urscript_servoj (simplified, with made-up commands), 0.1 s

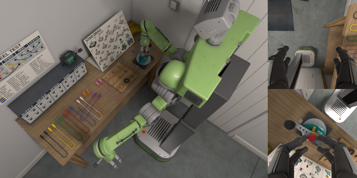R joints 2 -13 55 71 120 148 -9, 477 -208 129, 1 0 -100, -61 80 0, 28, tips 19 -22 146, 18 22 147, -18 22 146, -18 -21 146. L joints 80 -28 85 57 117 152 -143, 151 567 190, 1 -1 -100, 100 0 1, 126, tips 18 74 147, 18 -74 147, -18 -74 147, -18 74 147. Torso joints 794. Base. Camera -26 639 1309, 26 -39 -88, -79 -62 4
right: servoj([0.0268, -0.2347, 0.9634, 1.2445, 2.0910, 2.5821, -0.1561])
right: rq_move(198)
right: set_thumb([0.019, -0.022, 0.146])
right: set_index([0.018, 0.022, 0.147])
right: set_middle([-0.018, 0.022, 0.146])
right: set_ring([-0.018, -0.021, 0.146])
left: servoj([1.3904, -0.4853, 1.4859, 0.9897, 2.0475, 2.6488, -2.4892])
left: rq_move(0)
left: set_thumb([0.018, 0.074, 0.147])
left: set_index([0.018, -0.074, 0.147])
left: set_middle([-0.018, -0.074, 0.147])
left: set_ring([-0.018, 0.074, 0.147])
set_torso([0.794])
set_base([0.000, 0.000, 0.0000])

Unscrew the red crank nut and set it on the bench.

right: servoj([0.0451, -0.1677, 0.8588, 1.3067, 2.0296, 2.6516, 0.2753])
right: rq_move(217)
right: set_thumb([0.019, -0.019, 0.146])
right: set_index([0.018, 0.016, 0.147])
right: set_middle([-0.018, 0.018, 0.146])
right: set_ring([-0.018, -0.017, 0.146])
set_base([0.000, 0.000, 0.0001])
